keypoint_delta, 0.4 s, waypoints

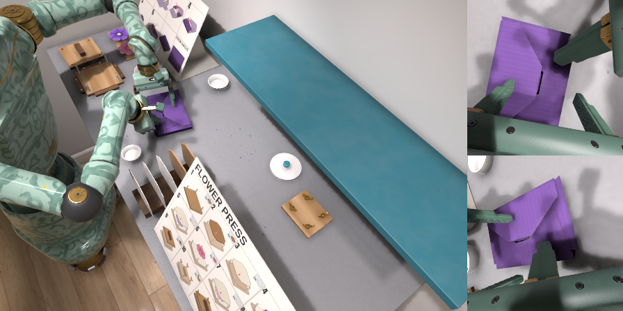R -221 829 683, 31 85 43, 30 34 -89, 0. L -227 823 749, 10 94 -32, -94 -2 -34, 97. Base. Camera 870, 4 83 55, 100 -5 0

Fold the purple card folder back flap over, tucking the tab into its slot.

R501504501499501498499501498 L499506499504500502496500499
